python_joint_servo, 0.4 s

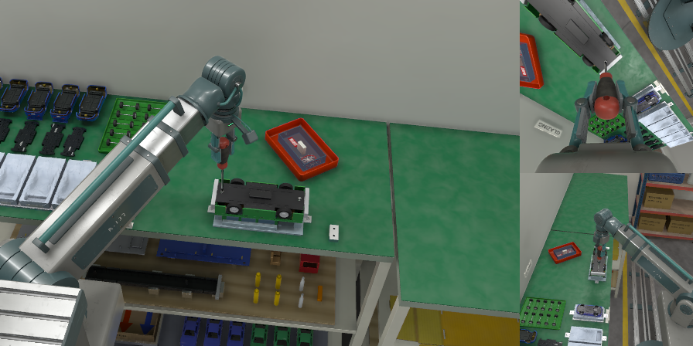R joints 34 108 48 48 0 -107 -84, 489 -297 230, 0 0 -100, -76 65 0, 28. Torso joints 599. Base. Camera -562 -425 1337, 67 2 -74, 9 -99 5
arm.servo_j([0.595, 1.877, 0.048, 0.048, -0.002, -1.875, -1.459])
arm.gripper.move(0.028)
torso.move(0.599)
base.move(0.000, 0.000, 0.000)

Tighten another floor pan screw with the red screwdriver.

arm.servo_j([0.589, 1.874, 0.048, 0.048, -0.001, -1.869, -0.358])
arm.gripper.move(0.023)
